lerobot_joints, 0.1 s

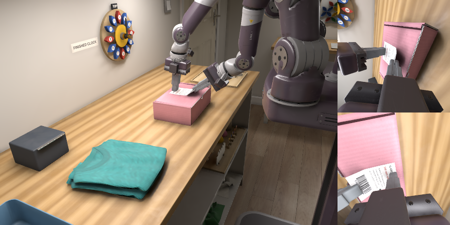R joints -20 51 -8 98 -5 31 -67, 514 -31 88, 13 0 -99, 99 2 13, 0. L joints -51 17 51 103 59 -49 -100, 418 -31 99, 81 1 -59, -59 -1 -81, 0. Torso joints 728. Base. Camera 46 940 492, 41 -80 -43, -89 -45 -3
{"right_j1.pos": -20.4, "right_j2.pos": 51.4, "right_j3.pos": -7.9, "right_j4.pos": 98.3, "right_j5.pos": -5.1, "right_j6.pos": 31.2, "right_j7.pos": -66.6, "right_grip.pos": 0, "left_j1.pos": -51.5, "left_j2.pos": 16.7, "left_j3.pos": 50.8, "left_j4.pos": 103.0, "left_j5.pos": 58.6, "left_j6.pos": -48.7, "left_j7.pos": -100.2, "left_grip.pos": 0, "t1.pos": 727.6, "forward.pos": 0.0, "left.pos": 0.0, "turn_left.pos": 0.0}

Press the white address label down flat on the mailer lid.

{"right_j1.pos": -20.4, "right_j2.pos": 51.8, "right_j3.pos": -7.7, "right_j4.pos": 98.2, "right_j5.pos": -5.0, "right_j6.pos": 30.9, "right_j7.pos": -66.6, "right_grip.pos": 0, "left_j1.pos": -51.6, "left_j2.pos": 16.3, "left_j3.pos": 50.1, "left_j4.pos": 103.5, "left_j5.pos": 59.5, "left_j6.pos": -48.5, "left_j7.pos": -101.4, "left_grip.pos": 24, "t1.pos": 727.2, "forward.pos": -0.1, "left.pos": 0.0, "turn_left.pos": 0.0}
